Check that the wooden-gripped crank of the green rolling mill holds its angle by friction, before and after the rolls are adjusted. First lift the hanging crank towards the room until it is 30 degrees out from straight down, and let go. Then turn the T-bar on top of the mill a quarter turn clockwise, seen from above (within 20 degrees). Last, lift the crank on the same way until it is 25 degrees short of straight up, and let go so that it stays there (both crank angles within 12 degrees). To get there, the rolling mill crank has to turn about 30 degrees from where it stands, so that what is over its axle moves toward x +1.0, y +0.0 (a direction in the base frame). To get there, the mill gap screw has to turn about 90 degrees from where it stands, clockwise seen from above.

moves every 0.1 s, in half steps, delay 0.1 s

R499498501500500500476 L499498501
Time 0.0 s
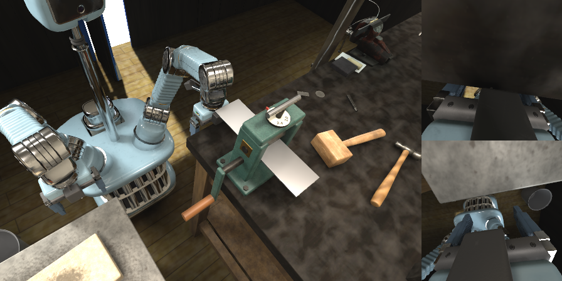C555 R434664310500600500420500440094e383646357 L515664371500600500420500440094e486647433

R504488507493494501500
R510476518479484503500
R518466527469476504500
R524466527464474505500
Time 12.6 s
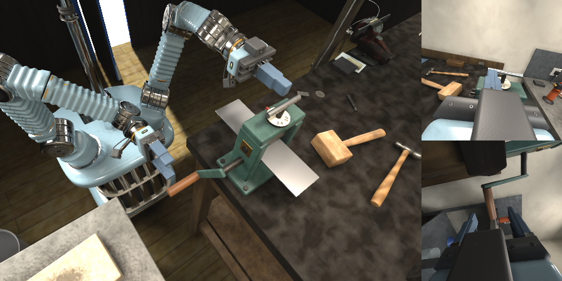C555 R489653328565500424500400500070e379618369 L549586342562500422422500438000e485621454

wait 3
L496494501
L496492501
hold
hold
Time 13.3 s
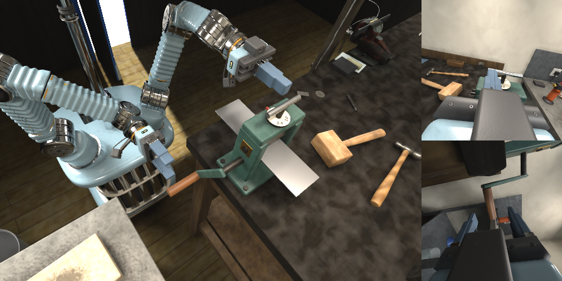C555 R489653328565500424500400500070e379618369 L548585342562500422422500438000e485621454

hold
L508498488
L517498474
L522500470500508500500
L517498480500518500500
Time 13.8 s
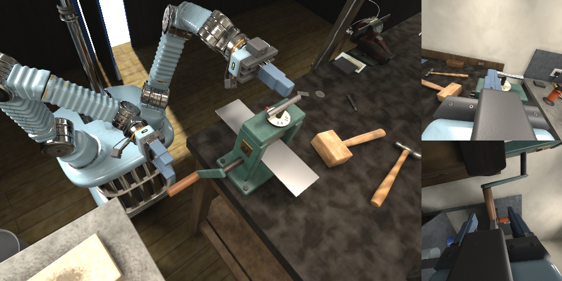C555 R489653328565500424500400500070e379618369 L551586339562500422422500438000e486621450

L514496485500524500500
L512496484500526500500
L511496479500526500500
L508496479500526500500
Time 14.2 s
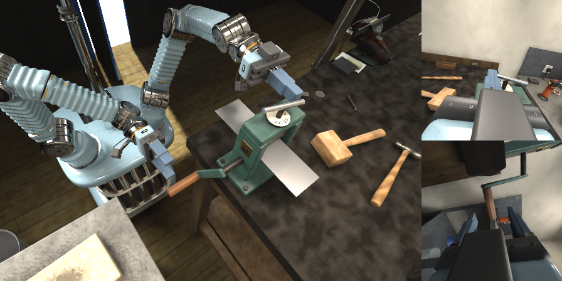C555 R489653328565500424500400500070e379618369 L553586336551500414414500449000e487621448

L506496476499524499500
L501496475499526499500
L496496474500526500500
L492496473500528500500
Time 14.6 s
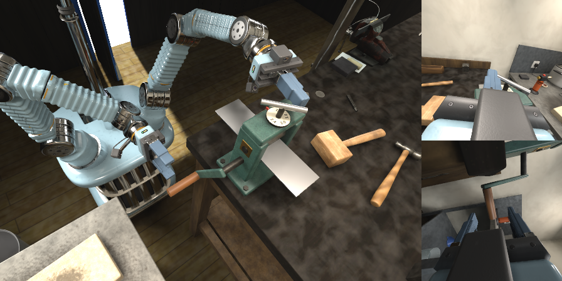C555 R489653328565500424500400500070e379618369 L555586331534500406406500466000e492623442

L486496472500528500500
L484496474499528499500
L485496484500520500500
R497496500 L491496492
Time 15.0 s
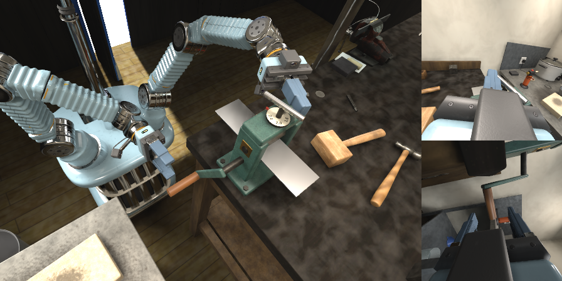C555 R489653328565500424500400500070e379618369 L554585327517500401401500483000e498626435

L493496498500502500500
hold
hold
hold
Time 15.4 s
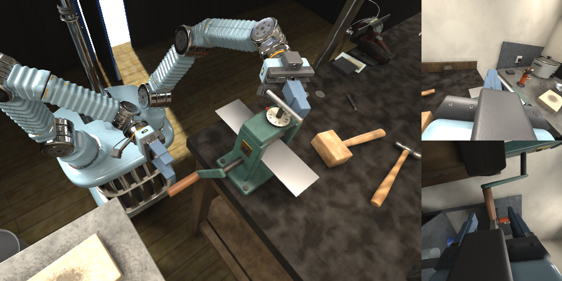C555 R489653328565500424500400500070e379618369 L554585326515500401401500485000e498626435

R519498473500500500494 L491496529
R540500446 L487496563
R552500432 L485496600
R547500439500500500492 L482498612500500500540
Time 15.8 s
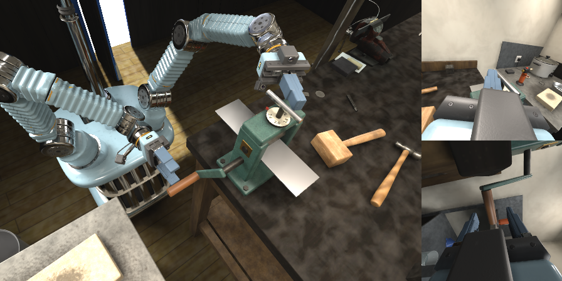C555 R496654320565500424500400500064e386618369 L552585336515500401401500485000e494624445

R538498450 L482496618500500500540
R531498459500500500468 L482496621500500500540
R518498476 L484498617503500500540
L484498605503502500540
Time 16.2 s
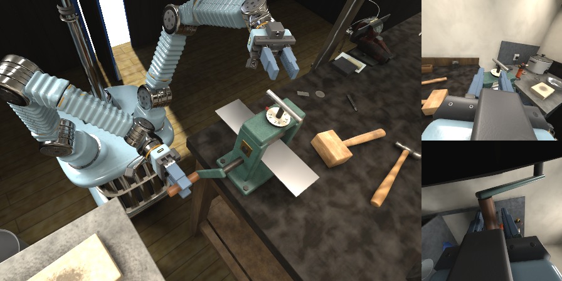C555 R502654313565500424500400500030e393619368 L548585358516499401401500484049e483622461

L488496567501502499540
L494496529500500500531
R499492499
L497498500
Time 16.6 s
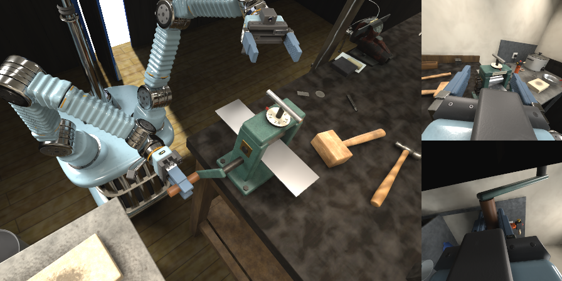C555 R502655312565500424500400500029e393619368 L547585367516500401401500484094e480622466

hold
R494488505500500500500
R486480515501500501500
R477466528503500503500
R470452538503500503500
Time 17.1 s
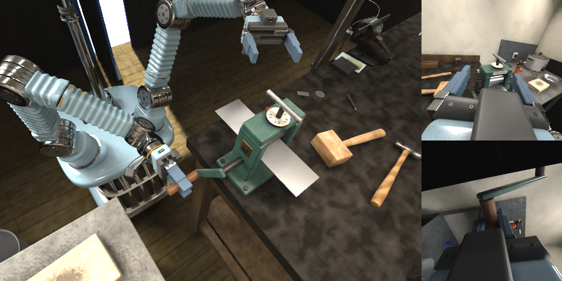C555 R501653315564503424502400498029e389619368 L547586367515500401401500485094e479622466

R468438542504500502500
R468422542505500503500
R473412535504500504500
R477404528504500504500
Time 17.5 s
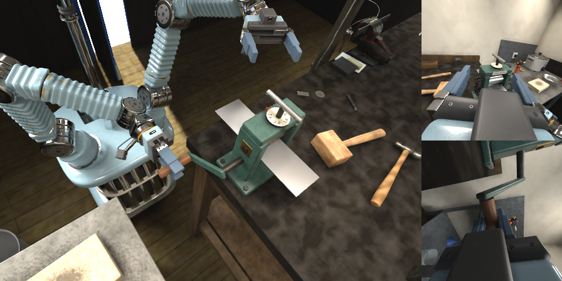C555 R494642323564508424505400494029e379618368 L547585367515500401401500485094e480622466

R485402519507500505500
R491400511507500505500
R499398501507498505506
R506400492507500505500
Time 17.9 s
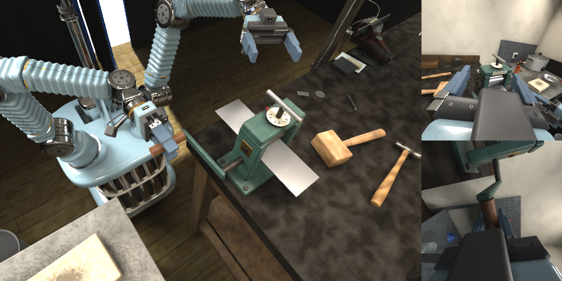C555 R492624326564514424508401489029e375618368 L547586367515500401401500485094e480622466

R511402482507500505500
R517406474505500506500
R523412466505498503500
R531416456505498503500
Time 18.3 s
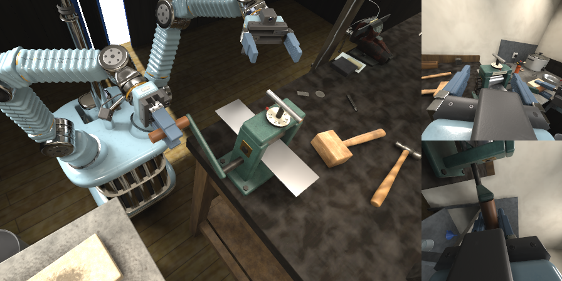C555 R495608322563520425512402484029e381618369 L547586367516500401401500484094e480622466

R534428451505500503500
R534440451504500504500
R529456458503500503500
R525466465501500501500
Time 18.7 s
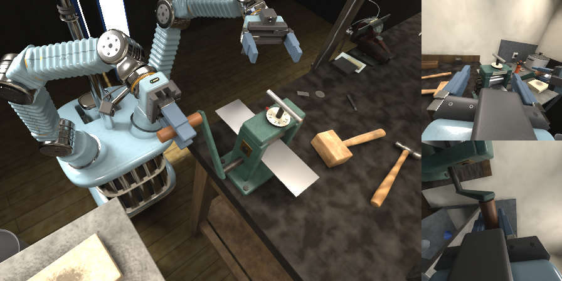C555 R502597313562525426515403480029e395620368 L547586367516500401401500484094e480622466

R516478475501500501500
R508486488
hold
hold
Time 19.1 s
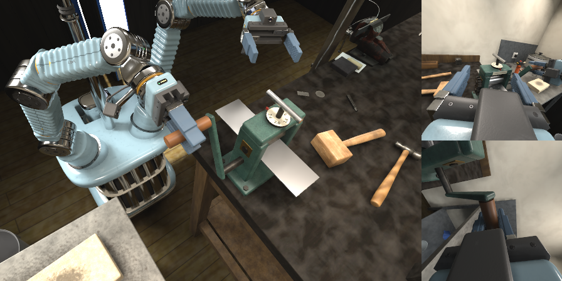C555 R504595310562527426516404479029e401621367 L547586367516500401401500484094e479622466

hold
R499496501499498499513
hold
hold
hold
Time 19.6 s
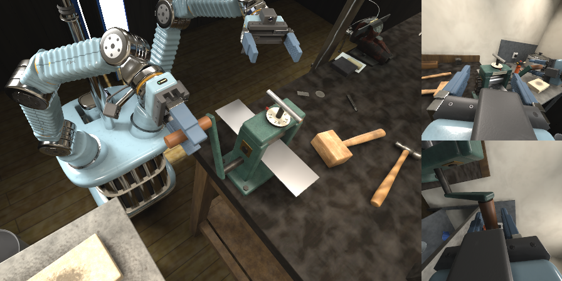C555 R504594310563526426516403479042e401621367 L547586367515500401401500485094e480622466

R479494503500500500540
R449488508500500500540
R414480512500500500539
R397478514
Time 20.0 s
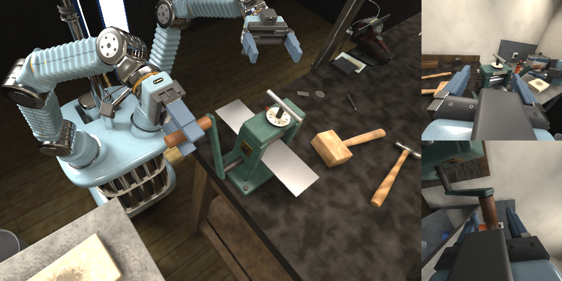C555 R499593311563526426516403480077e393619367 L547586367515500401401500485094e479622466

R389476514
R386476516
R381476517
R379476517
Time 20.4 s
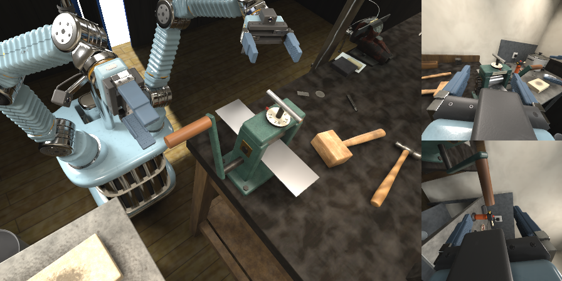C555 R481590312563526426516403480094e378618366 L547586367515500401401500485094e480622466

R400480514
R443486508
hold
hold
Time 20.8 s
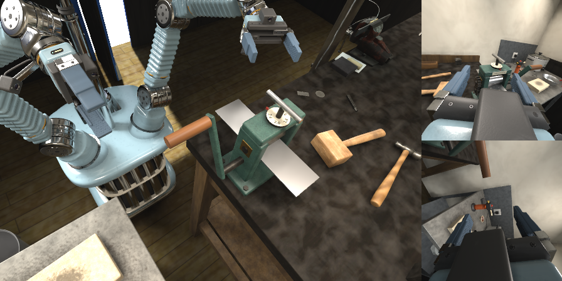C555 R463587315563526427516403480094e363620365 L547585367515500401401500485094e480622466

hold
hold
hold
hold
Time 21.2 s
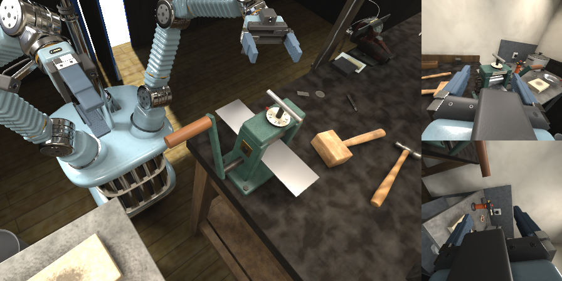C555 R463587314563526426516403479094e363620365 L547586367515500401401500485094e480622466

R497498500
hold
hold
hold
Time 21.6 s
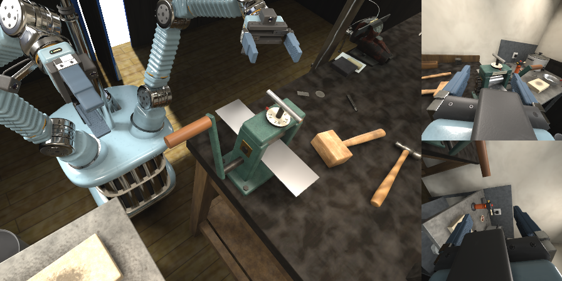C555 R463587314563526426516403479094e363620365 L547586367515500401401500485094e480622466

hold
